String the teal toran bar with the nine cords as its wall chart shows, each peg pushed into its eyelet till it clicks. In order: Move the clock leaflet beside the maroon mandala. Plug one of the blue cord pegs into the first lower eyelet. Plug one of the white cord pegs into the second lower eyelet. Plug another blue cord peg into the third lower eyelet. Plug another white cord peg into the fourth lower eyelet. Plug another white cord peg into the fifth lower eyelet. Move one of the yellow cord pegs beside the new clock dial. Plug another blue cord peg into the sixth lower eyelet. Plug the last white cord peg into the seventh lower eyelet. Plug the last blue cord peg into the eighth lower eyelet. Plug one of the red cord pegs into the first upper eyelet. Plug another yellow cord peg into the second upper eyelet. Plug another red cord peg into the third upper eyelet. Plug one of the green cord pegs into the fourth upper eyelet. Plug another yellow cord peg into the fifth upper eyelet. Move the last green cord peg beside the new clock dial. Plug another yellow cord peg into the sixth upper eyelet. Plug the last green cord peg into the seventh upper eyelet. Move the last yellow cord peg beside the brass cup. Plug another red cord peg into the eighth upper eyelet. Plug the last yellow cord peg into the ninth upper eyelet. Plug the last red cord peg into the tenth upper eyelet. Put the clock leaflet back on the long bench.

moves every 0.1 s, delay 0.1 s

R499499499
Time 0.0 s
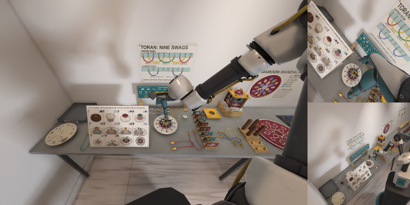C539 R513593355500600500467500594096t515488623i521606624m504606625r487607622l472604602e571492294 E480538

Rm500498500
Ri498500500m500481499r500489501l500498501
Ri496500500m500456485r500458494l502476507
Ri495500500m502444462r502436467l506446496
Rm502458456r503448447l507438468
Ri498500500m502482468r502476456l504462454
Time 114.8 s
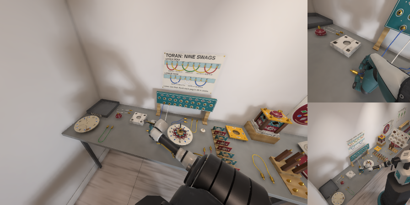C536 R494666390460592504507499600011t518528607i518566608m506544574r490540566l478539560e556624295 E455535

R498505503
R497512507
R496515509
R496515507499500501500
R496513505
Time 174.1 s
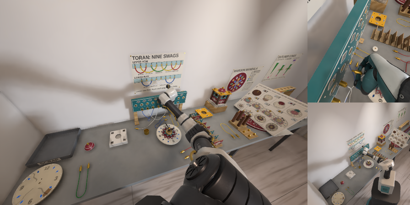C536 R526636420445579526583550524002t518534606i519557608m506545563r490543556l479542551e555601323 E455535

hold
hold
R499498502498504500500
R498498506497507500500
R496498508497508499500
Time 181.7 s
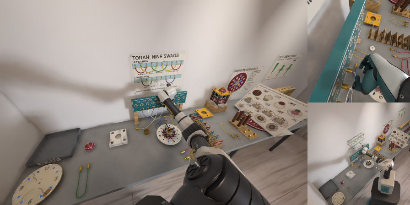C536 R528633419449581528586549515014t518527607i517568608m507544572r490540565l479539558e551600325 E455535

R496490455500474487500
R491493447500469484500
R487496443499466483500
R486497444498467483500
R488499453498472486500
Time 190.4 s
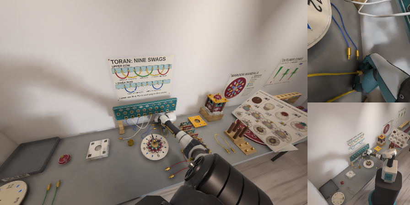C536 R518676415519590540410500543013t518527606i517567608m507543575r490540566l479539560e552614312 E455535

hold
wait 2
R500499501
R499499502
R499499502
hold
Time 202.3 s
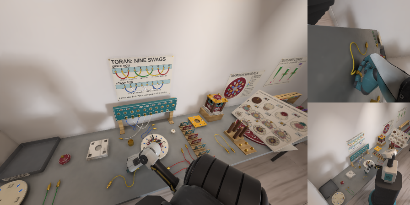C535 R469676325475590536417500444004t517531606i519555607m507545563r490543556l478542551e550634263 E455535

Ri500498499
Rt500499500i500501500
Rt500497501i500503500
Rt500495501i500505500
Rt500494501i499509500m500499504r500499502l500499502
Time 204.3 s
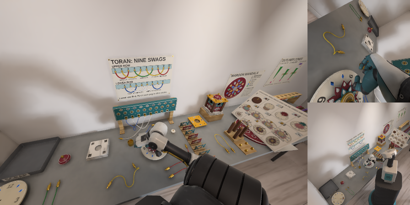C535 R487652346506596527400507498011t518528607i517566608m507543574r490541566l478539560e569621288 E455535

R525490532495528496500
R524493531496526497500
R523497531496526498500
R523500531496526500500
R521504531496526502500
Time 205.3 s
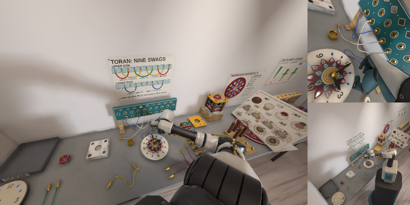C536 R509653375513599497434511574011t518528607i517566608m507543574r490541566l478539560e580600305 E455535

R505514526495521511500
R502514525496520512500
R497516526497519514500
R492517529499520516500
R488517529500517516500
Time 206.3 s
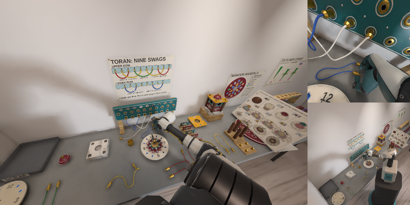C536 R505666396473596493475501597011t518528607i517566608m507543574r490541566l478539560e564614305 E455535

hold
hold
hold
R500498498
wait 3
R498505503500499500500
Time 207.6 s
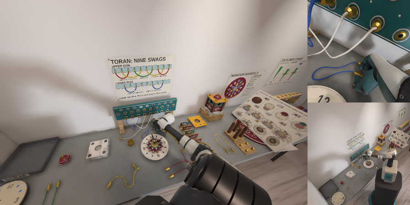C536 R504672398473596492472500596011t518528607i517566608m507543574r490541566l478539560e559616306 E455535

R498509500
R499507499
R499506499
R499504499
hold
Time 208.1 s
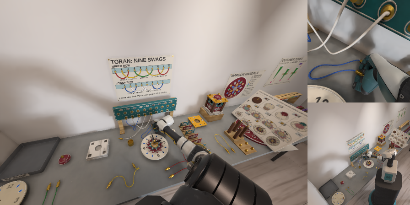C536 R504677399474596492471500596011t518528607i517566608m507543574r490541566l478539560e555618306 E455535

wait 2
Rt500505500i501495500
hold
Ri501495500
Ri501495500
Rt500501500i501495500
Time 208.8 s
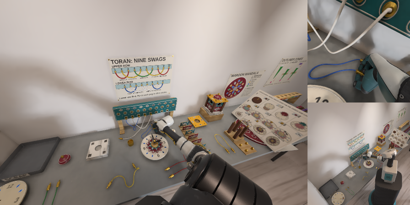C536 R504677399474596492471500596005t518532607i518561608m507543574r490541566l478539560e554618305 E455535

Rt499498500i500495500
Rt500500499i500498499
Rt500504497i500496496m500500498r500500498l501500498
Rt501509495i501494495m500500497r500500497
Rt501508496i501493496m500500497l501500497
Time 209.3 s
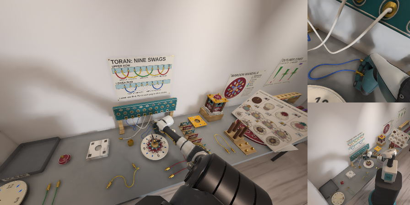C536 R504677399474596492471500596003t518532606i519557608m507543573r490541565l479539559e554618305 E455535

R500492499t501508497i502491496m500500497r500500497l501500497
R502480500m500500497r500500497
R505472500500498499500m500500497l500500498
R508471498499496499500m500500497r500500497l500500498
R512478493497491498500
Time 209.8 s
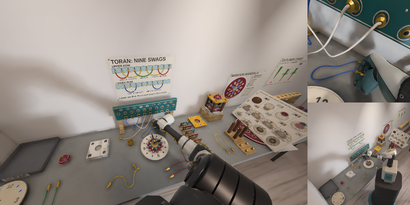C536 R505672399475596492471500596001t518534606i520557608m507543568r490540561l479539555e558616306 E455535

R517487488496484496500t501508496m500500497r500501497l500501498
R522495483495477495500
R526499480495473495500
R529499478495470495500m500501498r499501498l500501498
R532498476496468497500
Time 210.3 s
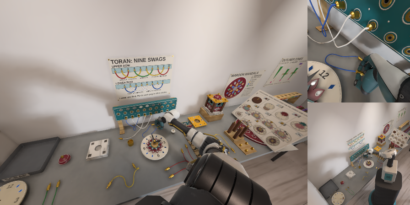C536 R513667393484597481446508584001t518535606i520557608m507544565r490541557l479540553e569606310 E455535

R534498473496467498500
R534498472496468500500
R533497472497469502500
R531497473498471504500
R530497474499473505500
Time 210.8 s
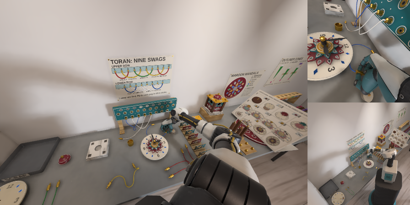C536 R529667381499596471412513546001t518535606i520557608m507545563r490542556l478541551e578593314 E455535

R528498475499475505500
R526499475500477506500
R525500475500478506500
R521504477500481506500
R516511481500486505500
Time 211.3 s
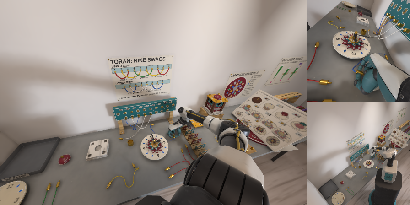C536 R542667369503596472400505507001t518535606i520557608m507545563r490542556l478541551e583585314 E455535

R509519486500491503500
R504524491
R500520494
hold
hold
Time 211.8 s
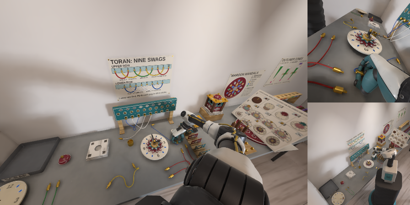C536 R547676363502596472400500493001t518535605i520557608m507545563r490542556l478541551e580592312 E455535

R500498499
Rt501509496i501490495r500501500l500501500
hold
Rt500505498i500494496m500500502r500500501l500500501
Rt500499501i499502499m500500506r500499504l501498505
Rt500495501i498508500m499501508r500498508
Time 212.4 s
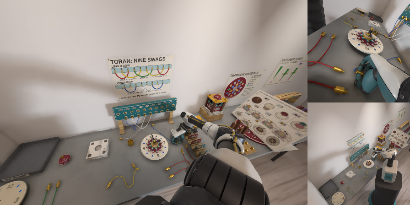C536 R547677363502596472400500493001t517535606i519557608m507545563r490542556l478542551e580593312 E455535

Rt500494501i499509500m500499508r500499505
Rt500494501i499508500m500498505l500500502
Rt500497500i499503500m500499503r500500502l500500502
Rr500499503
R499496499t500501499i500499500l500500502
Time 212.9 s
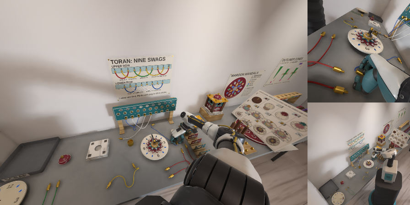C536 R547677363502596472400500493012t517528607i517567608m506543573r490541563l478540557e580593312 E455535

R499486501r500500502
R499476503500501499500
R498472503499503497500l501500501
R497476502497505494500
R497484502495510489500l501499501
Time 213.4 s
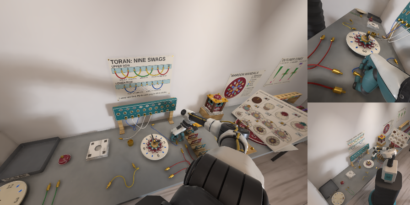C536 R547670364503596472400502494011t517528606i517566608m506543574r490540566l478540559e583586313 E455535

R496491503494514485500
R496495502494517483500
R495497502494518483500
R496497501495518484500
R495497501497519484500
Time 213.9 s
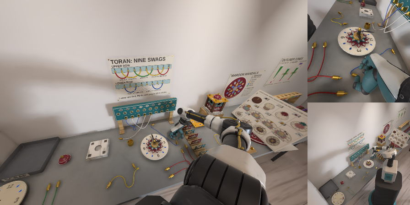C536 R546666365517590461404524515011t517529606i517566608m506543574r490540566l479539560e584583314 E455535

R496497501498519484500
R496498500499519484500
R495499499500520485500
R495499498501521485500
R495499498501522485500
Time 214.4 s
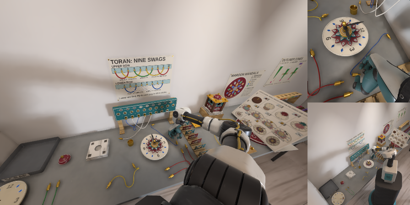C536 R544666366525583450423548541011t517529606i517566608m506543574r490540566l479539560e584585313 E455535

R495498497502523485500
R494498497504524484500
R495499496506525484500
R495500495508527485500
R496499495509527486500
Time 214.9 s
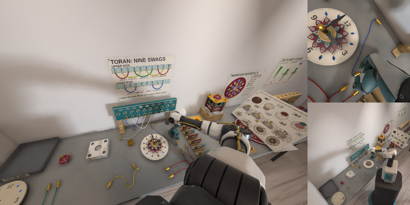C536 R542666365525579444458561567011t517529606i517566608m506543574r490540566l479539560e584588311 E455535

R497499495510528488500
R497498495511528489500
R498498495512527490500
R498498495513526491500
R499498496513525493500
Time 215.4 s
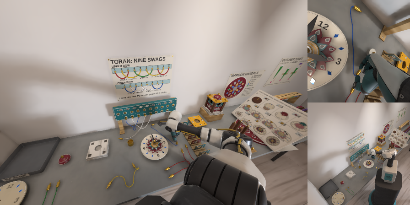C536 R541666363516584448505552585011t517529606i517566608m506543574r490540566l479539560e585593307 E455535

R499497497514524495500
R500497497515525496500
R501497497516526496500
R501497496516526497500
R501497497516526499500
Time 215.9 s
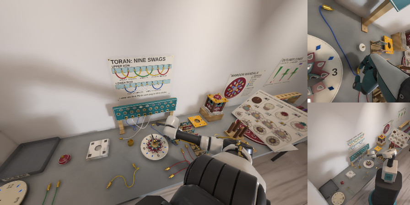C536 R541665362506593464544529585011t517529606i517566608m506543574r490540566l479539560e584600301 E455535

R502497497516525500500
R503497497516525500500
R503498497516523501500
R502498497516523502500
R503499497516522502500
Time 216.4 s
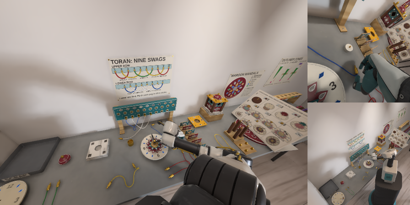C536 R542665362497599490576509564011t517529606i517566608m506543574r490540566l479539560e582607294 E455535

R502499497516522502500
R502500497516522503500
R502501496516522503500
R502501496516521504500
R501501496516520504500
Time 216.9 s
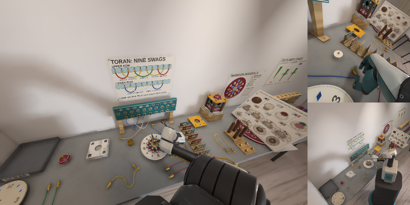C535 R543665362494598518594500534011t517529606i517566608m506543574r490540566l479539560e578616286 E455535

R500501496515518503500
R499501497513515502500
R499500498508509501500
hold
hold
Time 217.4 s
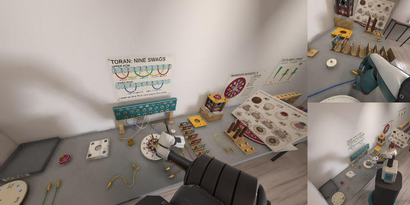C535 R544666361497591541600499508011t517529606i517566608m506543574r490540566l479539560e571622279 E455535

hold
hold
hold
R498499500
hold
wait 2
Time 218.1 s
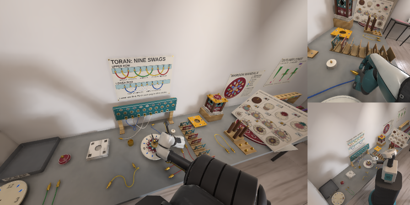C535 R544666361497591541600500507011t517529606i517566608m506543574r490540566l479539560e571622279 E455535

R502506501500502501500
R506513503500503501500
R507517503500504500500
R505515503500503500500
R503513502
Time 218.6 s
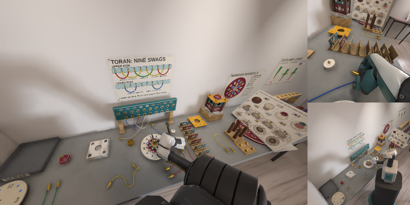C535 R546671362498591541600500504011t517529606i517566608m506543574r490540566l479539560e571623279 E455535

R501511502500501500500
R500510502500501500500
R499508502
R499506501
R499504501
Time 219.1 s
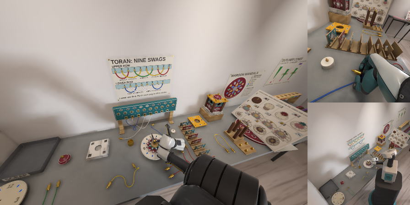C535 R547676363499591541600501502011t517529606i517566608m506543574r490540566l479539560e568624278 E455535

hold
hold
Rt500499500
hold
Rt500499501
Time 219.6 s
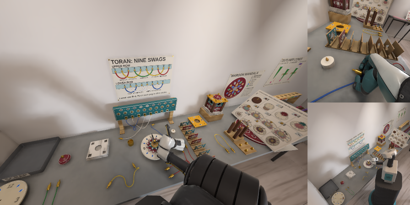C535 R547677364499591541600500502011t517528606i517566608m506543574r490540566l479539560e567625278 E455535

hold
hold
hold
hold
Rt500505500i500495500
hold
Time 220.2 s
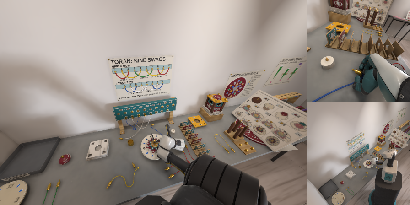C535 R547677364499591541600501502011t517528606i517566608m506543574r490540566l479539560e567625278 E455535

Ri501495500
Ri501495500
Ri501495500
Rt500499500i501495500
Ri500499499
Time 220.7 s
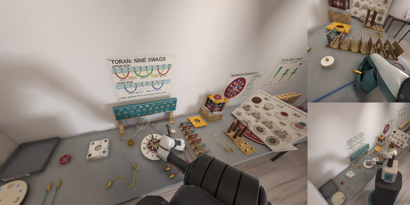C535 R547677364499591541600501502003t518533606i519559608m506543574r490540566l479539560e567625278 E455535

Rt500504498i500495497m500500499r500500499l500500499
Rt500508497i501492496m500500497r500500497l500500497
Rt501510496i502491495l501500497
R499496499t500508497i501493497m500500497r500500497
R499491498t500505498i501495498m500500497r500500497l501501497
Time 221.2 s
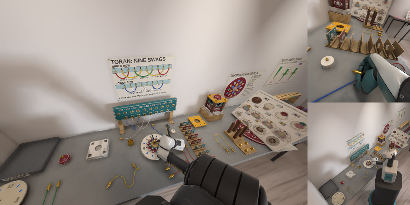C535 R547677364499591541600501502001t518534606i519556607m506543571r490540563l479539557e567625278 E455535

R499484499t500504499i500496499m500500497
R498479500501500499500i501495498m500500497r500500497
R495476503503498498500m500500497r500500497l500500498
R492474507504497497500m500500497
R490468511506496495500
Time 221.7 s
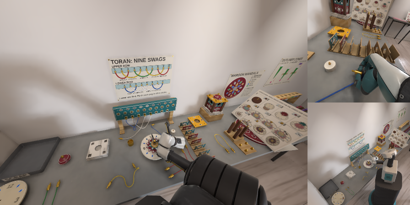C535 R546669364499590543600499503001t518534606i519557608m506544567r490540559l479540553e570623280 E455535

R488460513507495495500m500501498r500501499l500501499
R487454514508494495500
R486450515509494494500
R484448517510494493500r500501499l500501499
R482445521512493492500
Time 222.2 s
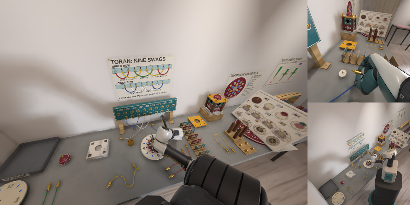C535 R541650371503585553599490511002t518534606i519557608m506545564r490541558l479541552e569622284 E455535

R481441523513493491500m500500499
R480439524514493490500r499501499
R481439523514494490500t501505498i501494497
R482440521513494490500t501506497i501493496
R483443519513495491500t501507497r500501499
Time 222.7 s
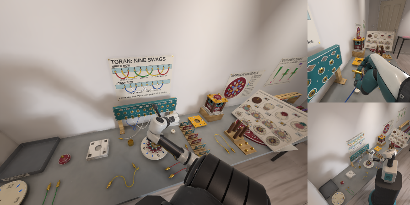C536 R533622383508571570594472518002t518534606i519557608m506545563r490542557l478542551e560623292 E455535

R485447515512496491500t500506497
R488452511511497491500t501507497
R492457506509498491500t500504498i501495497m500501499l500500499
R497463502508500490500
R503470497507502488500
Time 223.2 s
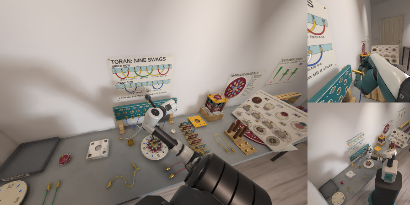C536 R528598389514557581588455517002t518534606i518557608m506545563r490543556l478542551e552623300 E455535

R508476491506503487500t500505498i501494497
R511483483504504487500t501506497i502493496
R512489475503505488500t501507497i502492496
R512495467501505489500t501508496i501491495
R510499462500505489500t501509496i501491495
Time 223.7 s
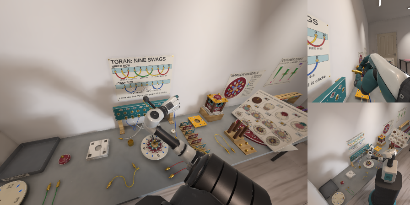C536 R533589382529547583577437508002t517534606i519557608m506546562r490543556l478542550e555621300 E455535

R509503460500505488500
R507505459500505488500
R505506459500504491500
R505505460500504493500
R506502463500504495500
